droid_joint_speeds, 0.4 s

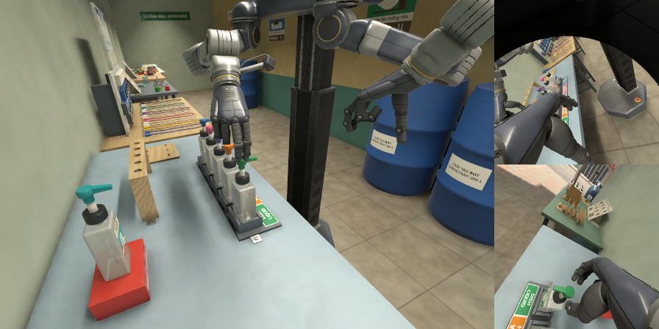R joints -22 78 -72 50 62 -59 11, 489 277 1012, 0 0 -100, 49 87 0, 38, tips 15 20 124, 24 74 126, 7 74 125, -10 41 60, -22 40 54. L joints 106 73 -74 91 111 -115 -97, 242 450 1036, -1 0 -100, 0 100 0, 94, tips 15 8 124, 24 -101 125, 6 -101 125, -10 -40 66, -21 -39 60. Torso joints 631. Base. Camera 759 663 1222, -53 -71 -46, -79 62 -5

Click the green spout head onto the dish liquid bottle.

[0.00, 0.00, 0.00, 0.00, 0.00, 0.00, -0.01, 0.59, 0.000, 0.000, 0.000, 0.000, 0.000, 0.000, 0.000, 0.000, 0.000, 0.000, 0.001, 0.004, -0.002, 0.001, 0.006, 0.00, 0.00, 0.00, 0.00, 0.00, 0.00, 0.00, 0.02, 0.000, 0.000, 0.000, 0.000, 0.000, 0.000, 0.000, 0.000, 0.000, 0.000, 0.000, 0.000, 0.000, 0.000, 0.000, 0.000, 0.000, 0.000, 0.000]
